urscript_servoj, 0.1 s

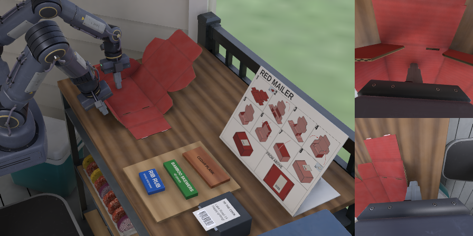R joints 23 22 33 136 -77 24 -17, 377 -157 936, 34 16 -93, -94 1 -34, 0. L joints -44 67 -51 88 -132 -52 71, 516 51 876, 1 -17 -99, 100 0 1, 0. Torso joints 548. Base. Camera -73 -1542 2043, 37 69 -62, 88 -47 1
servoj([0.4071, 0.3884, 0.5769, 2.3651, -1.3450, 0.4245, -0.3018]) # right
rq_move(255) # right
servoj([-0.7696, 1.1653, -0.8928, 1.5333, -2.2963, -0.8997, 1.2361]) # left
rq_move(255) # left
set_torso([0.548])
set_base([0.000, 0.000, 0.0000])

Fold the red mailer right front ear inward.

servoj([0.3983, 0.3848, 0.5533, 2.3799, -1.4050, 0.4054, -0.2562]) # right
servoj([-0.7479, 1.1889, -0.8701, 1.5334, -2.2795, -0.8754, 1.2189]) # left
rq_move(254) # left
set_torso([0.547])
set_base([0.000, 0.000, -0.0001])
